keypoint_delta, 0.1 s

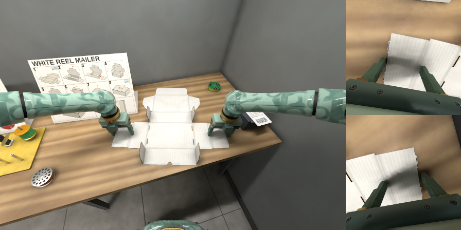R 218 553 349, -4 100 0, 100 4 -1, 81. L -239 553 355, 5 100 0, 100 -5 -1, 81. Base. Head 0 50. Camera 567, 0 77 64, 100 0 0

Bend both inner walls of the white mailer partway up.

R494500501501498499492500499 L505500500497499501506500501 B500500500
